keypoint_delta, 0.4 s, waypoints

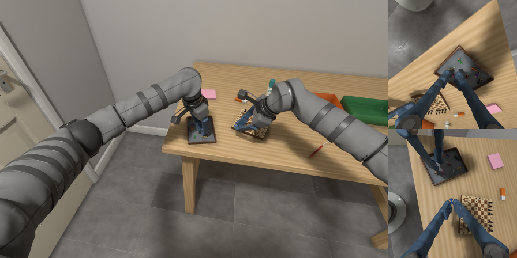R 178 541 548, -32 86 39, 25 -32 91, 4. L 35 576 565, 21 97 14, -58 1 82, 12. Camera 629, 0 71 70, 100 0 0

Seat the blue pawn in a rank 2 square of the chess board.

R485499494557507516507497507 L502499523484504489484504490
